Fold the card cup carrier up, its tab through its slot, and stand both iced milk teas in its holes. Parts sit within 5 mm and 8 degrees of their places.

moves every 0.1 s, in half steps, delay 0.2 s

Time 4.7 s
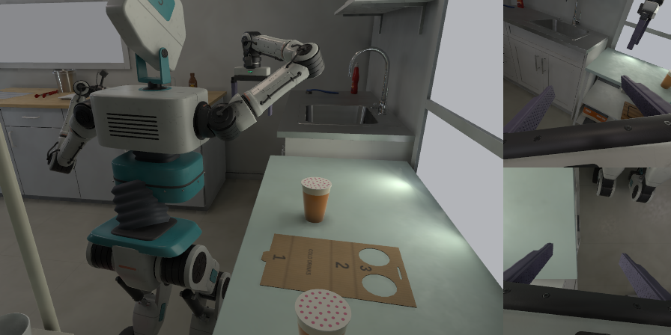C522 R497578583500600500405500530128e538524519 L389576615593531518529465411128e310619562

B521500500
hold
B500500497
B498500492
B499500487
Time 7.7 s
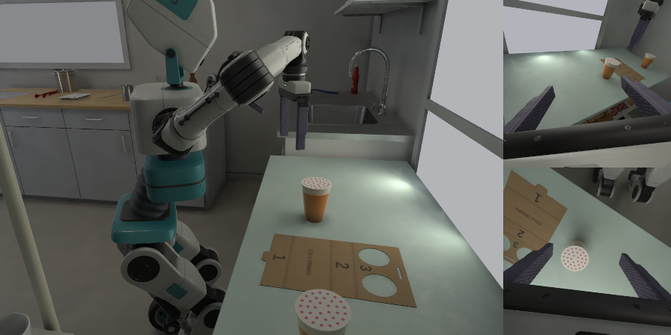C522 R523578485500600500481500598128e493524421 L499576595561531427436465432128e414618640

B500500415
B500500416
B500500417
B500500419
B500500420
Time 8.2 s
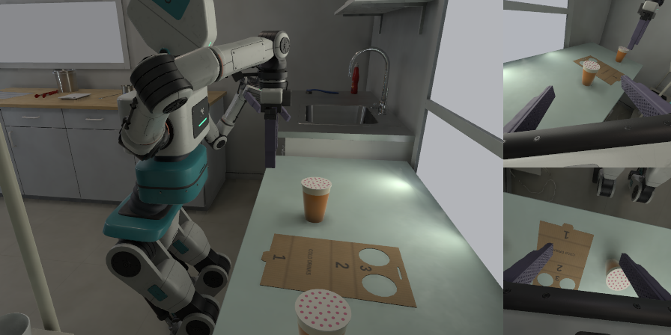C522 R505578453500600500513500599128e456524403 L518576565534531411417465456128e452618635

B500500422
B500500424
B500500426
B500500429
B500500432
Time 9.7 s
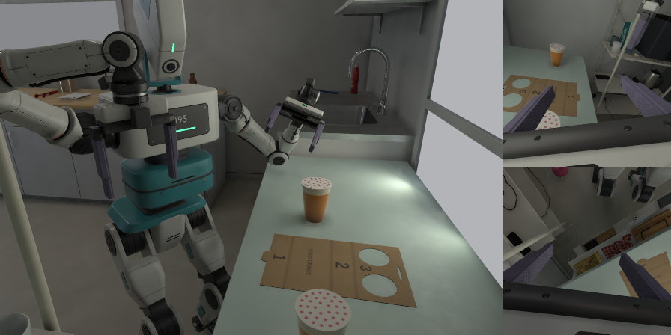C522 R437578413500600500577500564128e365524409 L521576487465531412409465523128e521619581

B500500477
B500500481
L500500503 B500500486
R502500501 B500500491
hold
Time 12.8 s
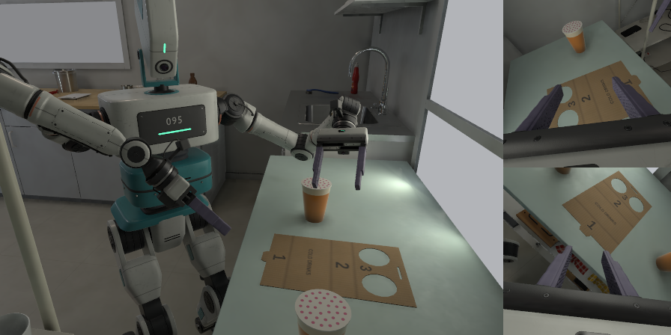C522 R478614430565575509538478410057e372522414 L548595446474558423409513540095e543603552

R523514503508522493500e496574456 L513510487501500493500
R523514503508522493500 L513508487501500493500
R531518506511524493500 L518516483502502491500
R547530508513534490500 L525530474503502490500
R561538512514538488500 L533546467501500488500
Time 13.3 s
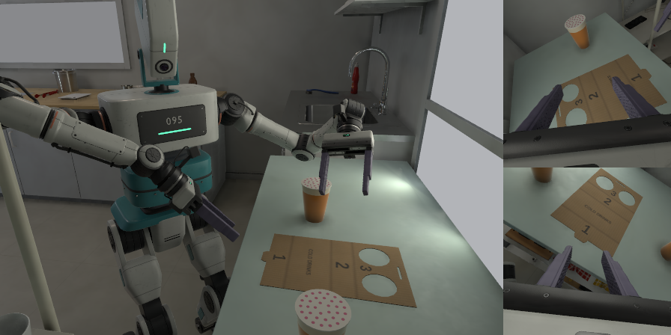C522 R483618432570572502520483404057e376534407 L551597443477560423411519541095e544602549

R568538517514534488500e579590490 L534560466500500490500
R564536519513528490500e577570502 L533566467501500493500e489520479
R552530518509522492500 L533570467499500494500e487524475
R539522512506514495500 L530570468502500494500
R522512507504508498500 L526560472502500494500
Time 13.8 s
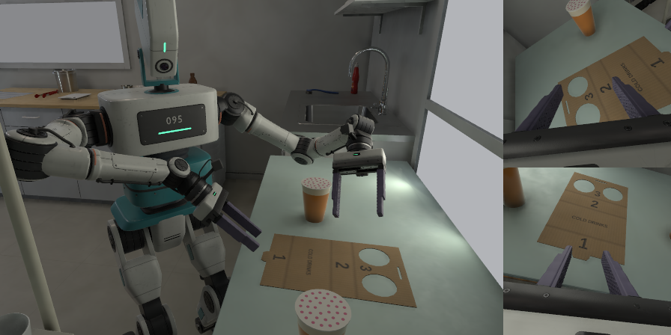C522 R500628436574566488487496401057e393557402 L560611434482563424413526543095e543605544

R508506503501504498500 L520546478499500494500
R502502501 L515532487
L509520492
hold
hold
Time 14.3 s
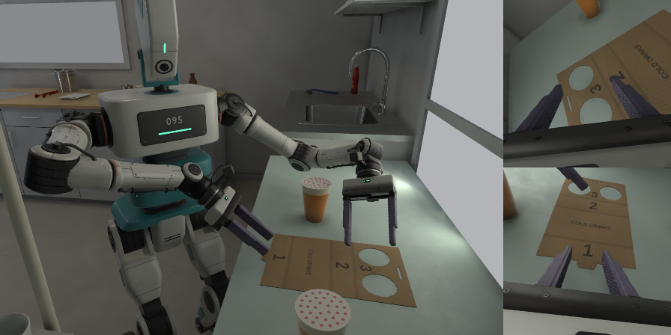C522 R505631438575564484479500402057e399564404 L567626427484564425415530543095e540608538

hold
hold
R498506499 L497508498
R500514497 L492518497500502500500
R501524496500502500500 L488528496
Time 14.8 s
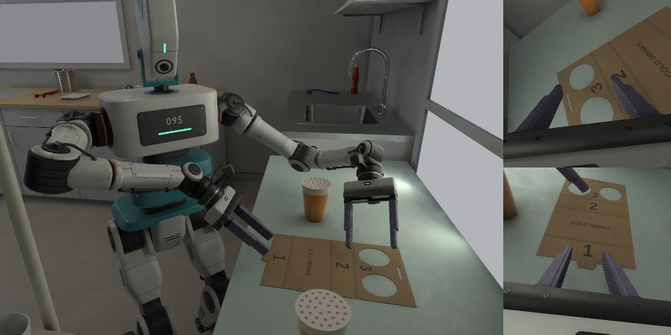C522 R505631438575564484480500402057e399564404 L567627427484564425415530543095e540608538

R502530497 L488534496500502500500
R501526498 L491534498
R503518500500502500478 L496528502
R504508498 L499522504
R503506500 L500524503
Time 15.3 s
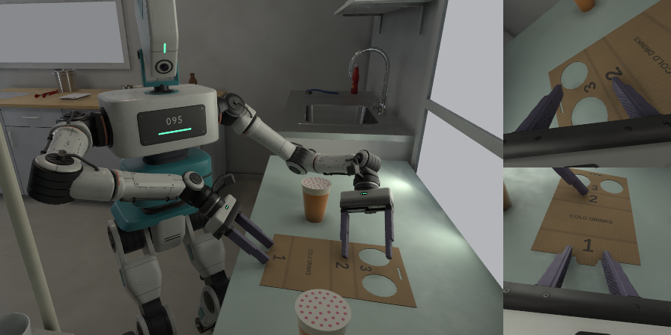C522 R506637437575564483479500402057e400569404 L565633426483564425415530544095e538611538

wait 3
R502506497
hold
R502506497500500503490
hold
hold
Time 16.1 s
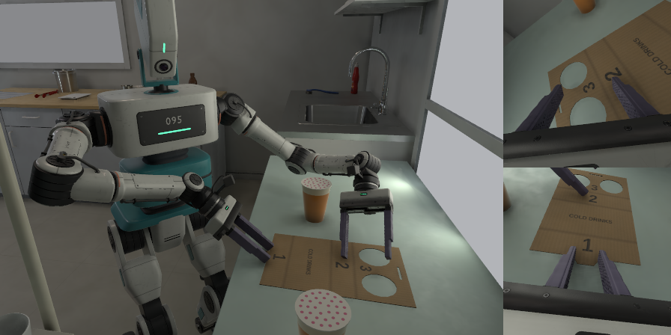C522 R506638437575564483478500402043e400570404 L564633426482563424415529544095e538611539

R501500498500500500504
R501492498e504482501
R503472500e503470500
R507452501e502462501
R514434498
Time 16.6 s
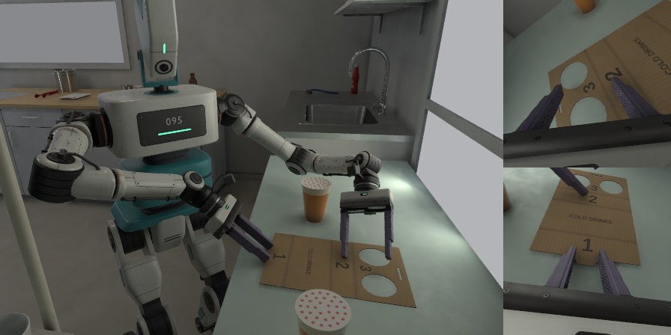C522 R506636437575564483478500402043e400568404 L564633426482563424415529544095e538612539

R524422496
R536420493
R546420490e516444515
R555426487e527446521
R564432486
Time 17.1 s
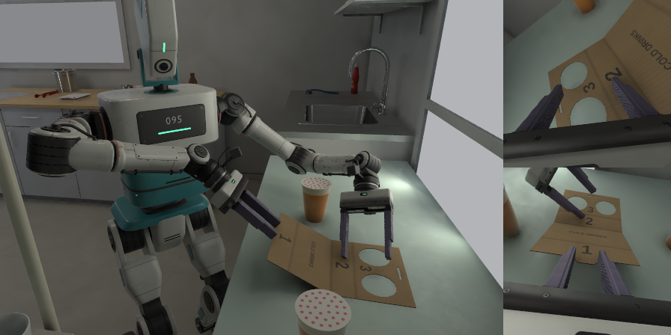C522 R511617436574565483478500402043e401555405 L564633426482563424415529544095e538611539

R571442484
R576452483
R583462481
R583472481
R580484481
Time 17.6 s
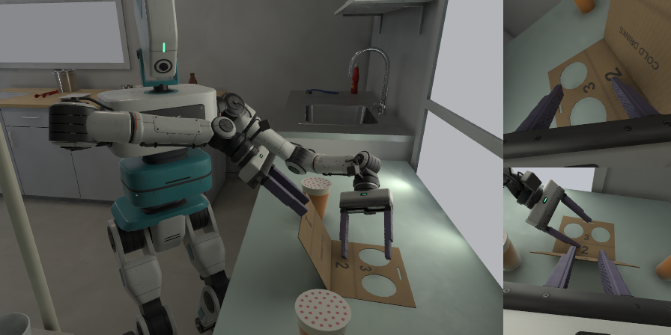C522 R529600432574565483478500402043e411544411 L564633426482563424415529544095e538611539

R573492484
R554498489
R529502495
R496504502
R467510510
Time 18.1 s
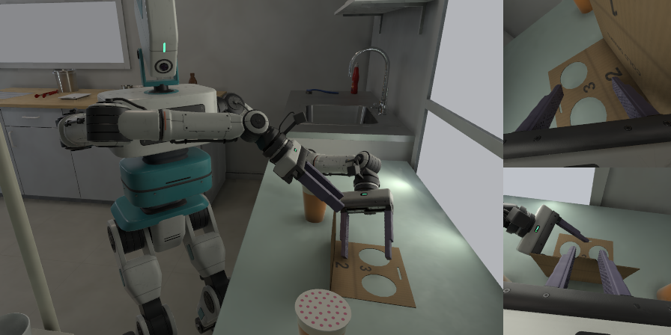C522 R547597428574565483478500402043e424546420 L564633426482563424415529544095e538611539

R446524514500500500500e463488476
R438544518
R443574514
R456602511
R477606507
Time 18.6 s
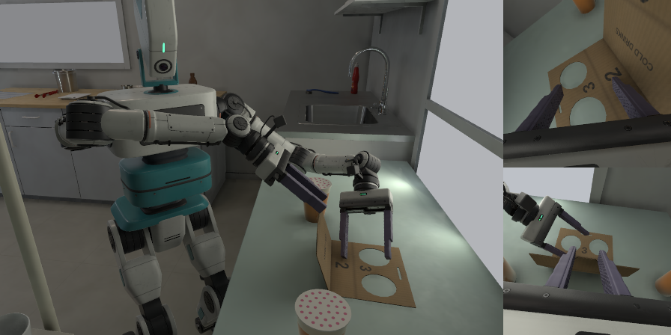C522 R535599430576562482477499403043e417545415 L564633426482563424415529544095e538611539

R489594504e502550491
R499586502502500501500
R507578501
R514566498
R514554498501500498515
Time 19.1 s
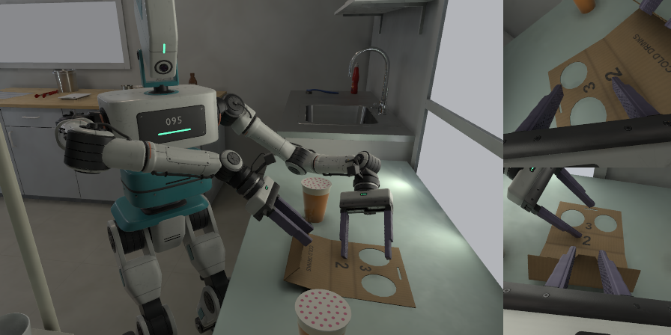C522 R531623431574564483478499403043e416557412 L564633426482563424415529544095e538612539

R511540499
R506534499e509516505
R502524501
R506510499
R515504497 L502516501
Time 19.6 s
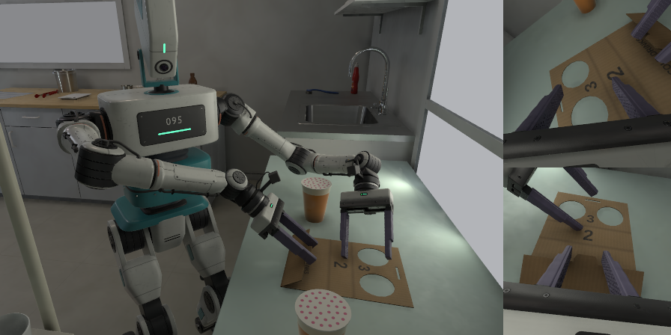C522 R534633431575564483477500403058e419565413 L564633426482563424415529544095e538611539

R528500494 L504506501504500495468
R536504490 L513484503502498497500
R533510490 L525462504502496501500
R522520494 L541452512501488508500
R510528497 L557460524502480514500e513480500
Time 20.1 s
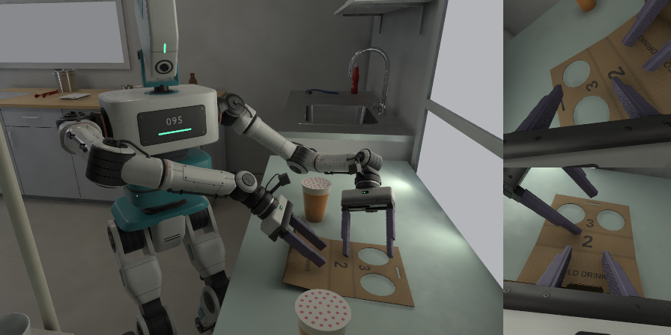C522 R540635429575564483478500403058e423566416 L566631426483564425415529543095e539610538

R503526500 L569470536504474518500e509484507
R497520500 L571482542504472521500
R494522501500500503500 L570496550502470520500
L565506556502472520500
L560516557504474518500
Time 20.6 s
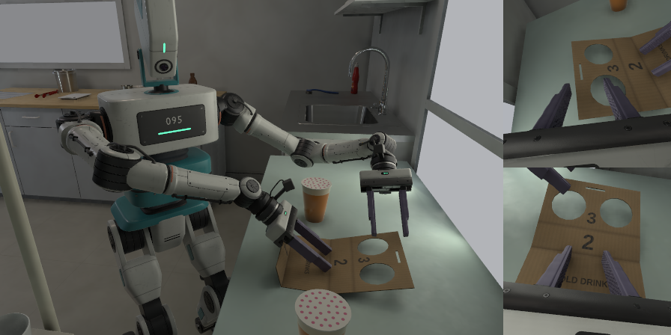C522 R543637429576563483478500402058e425569417 L581622434489564424405516527063e543605539

L556524551503478515500
L547536544501486508500
L539544535502494504500
L527538524502498501500
R496522499 L517526513
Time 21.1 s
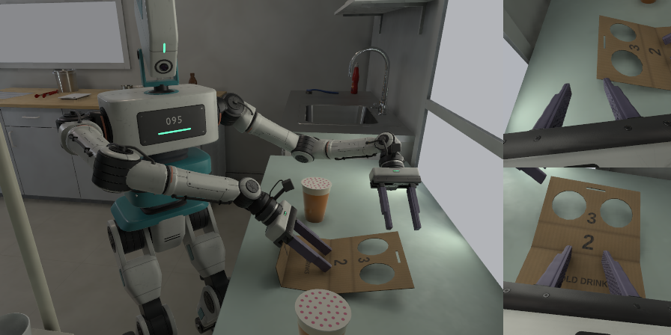C522 R542637429576562483478500402058e424570417 L597628450496564423400500506063e544603547

L509516507
hold
hold
hold
hold
hold
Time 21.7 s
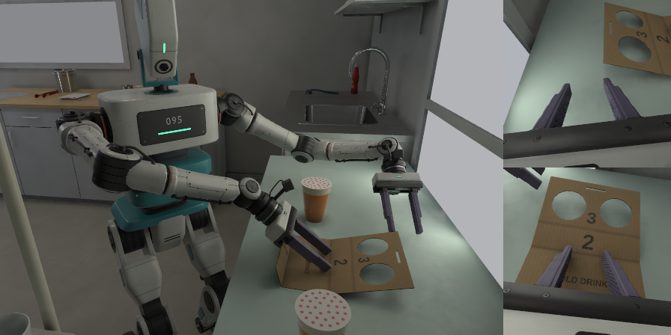C522 R543637429576562483478500402058e424570417 L600633453496564424400500505063e543604548

L502504497
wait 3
L499506492
L495508484
R494522501 L492510474
L493510467500502500500
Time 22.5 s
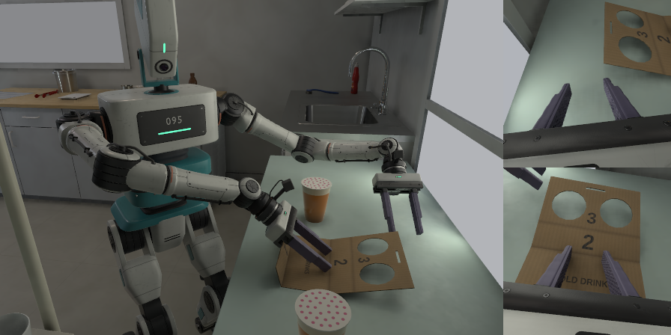C522 R543637429576562483478500402058e424570417 L600633452496564424400500505063e543604547

R494522501501502506500 L490502467500502503500
R493524502 L488488473501498506500
L480470487503494510500e500500497
L472452501504490518500e501498508
L463440512505484529500
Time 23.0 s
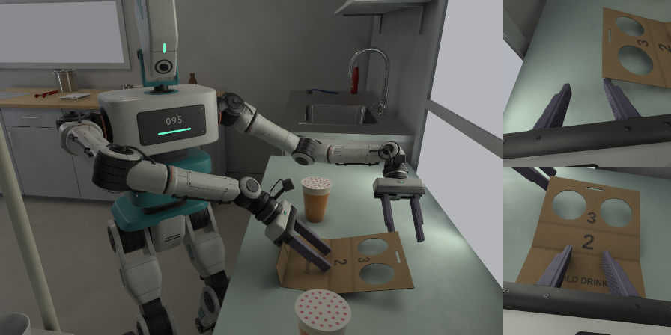C522 R542637429576563482478500403058e425570417 L598633444495564424400498505063e544604542

L459432514507480536500
L458428498507480536500
L457430477508482532500
L445446450506486525500
L432462427504490521500
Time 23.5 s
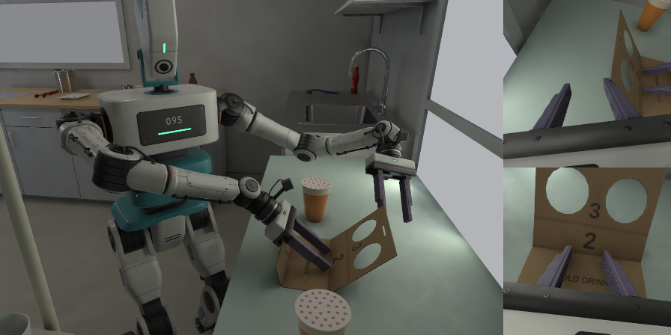C522 R542637430576562482478500403058e424570417 L587616446489566426404473489063e545601544

L420476417502492517500e489506439
L413484420502492514500e484512442
L408492436503492512500e483516459
L405500459503494512500e483522479
L404514484501494511500e482534501
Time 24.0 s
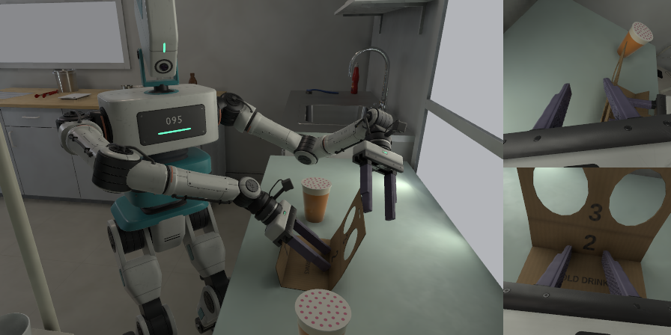C522 R542637429576563482477500403058e424570417 L568605428484567427413456478063e544600531

L408526502501494511500
L417536512503496510500
L433542514503498510500
L457538510503494515500
L478528503504488524500
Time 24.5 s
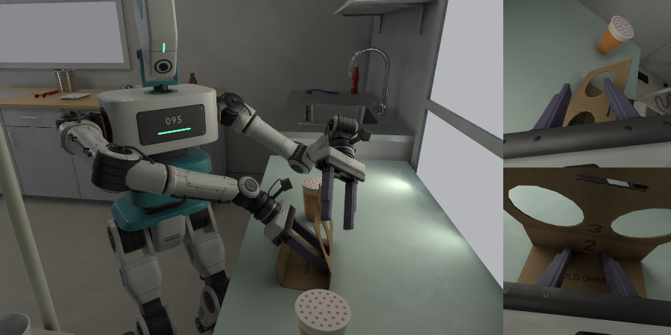C522 R541637430576563482477500403058e424570417 L542609424483567428419449472063e539608531

L497514498507484533500
L509504495509480537500
L511502493508484532500
L508504496506490522500
L504504498504494511500
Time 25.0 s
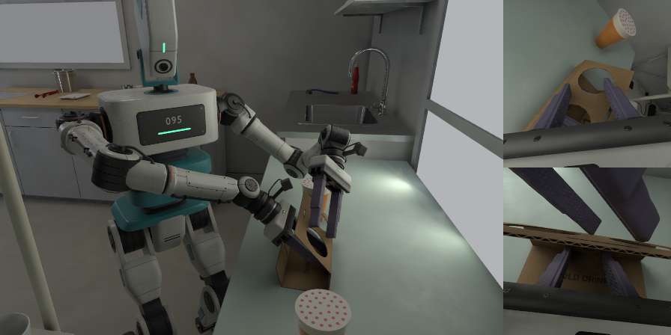C522 R541637430576563482477500403058e424570417 L537614425476565428438433460063e536613533

hold
hold
hold
L501500498
L501494498500502500500
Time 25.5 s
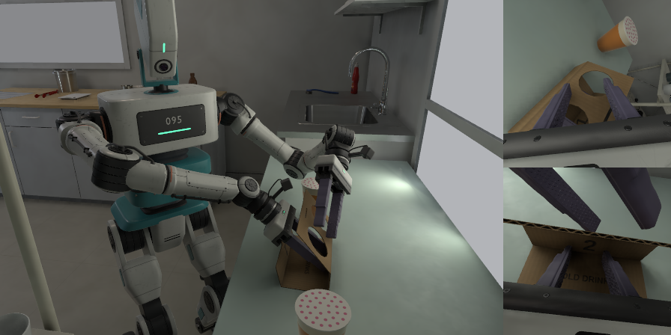C522 R541637430576563482477500403058e424570417 L538613424474564428447428455063e536613532

L503490500499506494500
L506486499497508488500
R500524497 L508488499496512479500
R501524498 L510492500495516474500
R501524498 L506500499495516474500
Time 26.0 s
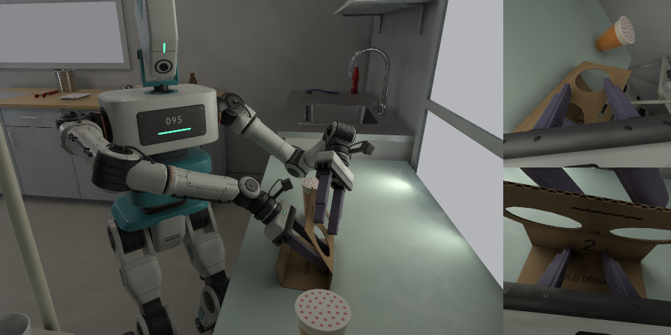C522 R542637430576563482477500403058e424570417 L538611424475564428442430458063e537611531

R501524498 L497510500494514475500
L486522502496512482500e491514511
L482530504499508489500
L485526503
L490518503
